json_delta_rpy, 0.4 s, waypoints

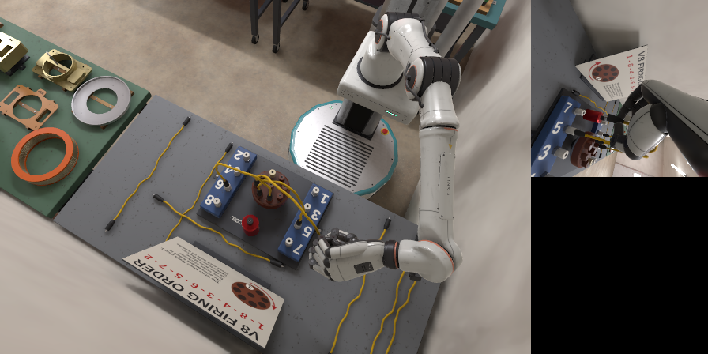R 765 68 243, -33 -72 -62, 92 -40 -2, 0, tips 24 51 154, 26 80 157, 9 64 89, -15 61 79, -31 60 72. Base. Camera 977 26 1129, -32 -18 -93, -48 88 -1

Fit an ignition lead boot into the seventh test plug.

{"arm": {"position": {"x": 11.0, "y": -48.1, "z": -76.1}, "rotation": {"roll": -2.4, "pitch": -0.4, "yaw": -1.2}, "thumb": {"thumb_x": 2.2, "thumb_y": 14.3, "thumb_z": -6.1}, "index": {"index_x": 3.0, "index_y": -14.9, "index_z": -8.1}, "middle": {"middle_x": 0.0, "middle_y": 0.0, "middle_z": 0.1}, "ring": {"ring_x": -0.4, "ring_y": 0.4, "ring_z": -0.2}, "little": {"little_x": 1.1, "little_y": -0.9, "little_z": -0.1}}, "base": {"forward": -0.1, "left": 0.0, "turn_left": 0.0}}
